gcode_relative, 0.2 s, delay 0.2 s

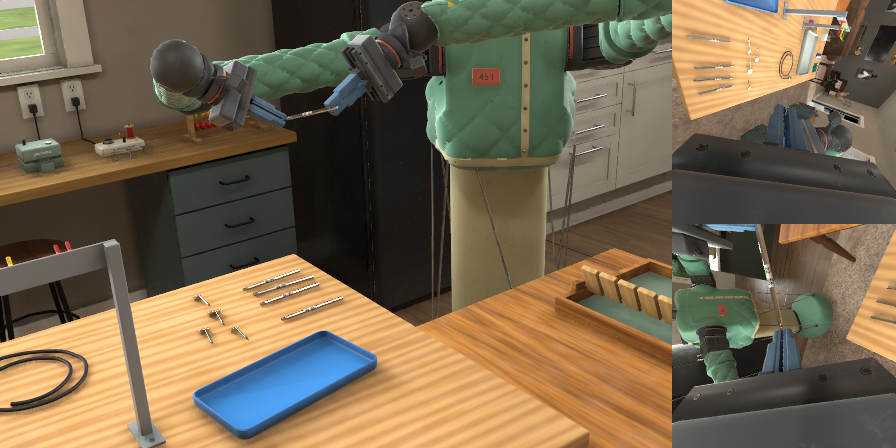R 694 -438 1098, -49 66 -57, 66 -15 -74, 2. L 750 -322 1132, 56 -64 -53, 31 -43 85, 5. Camera 2005 -105 1402, -92 -17 -36, -15 99 -6

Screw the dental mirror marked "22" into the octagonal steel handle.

T1 G91 G1 X-0.3 Y0.2 Z0.3 A0.0 B0.0 C0.0 S12.8
T2 G91 G1 X-0.4 Y0.2 Z0.4 A0.0 B0.0 C0.0 S0.0
